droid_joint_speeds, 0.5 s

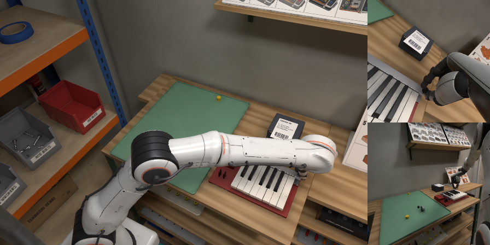R joints 53 32 77 19 59 -83, 565 -487 950, -2 -1 -100, 100 -7 -2, 0, tips 9 55 176, 35 76 179, 9 63 99, -14 58 88, -31 58 79. Torso joints 443. Base. Camera -86 -450 1801, 58 38 -71, 47 -88 -9

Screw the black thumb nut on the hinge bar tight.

[0.00, 0.00, 0.00, 0.00, 0.00, 0.00, 1.00, 0.012, -0.004, -0.004, -0.011, 0.005, -0.002, 0.000, 0.000, 0.000, 0.000, 0.000, 0.000, 0.000, 0.000, 0.000, 0.000, 0.000, 0.000, 0.000]
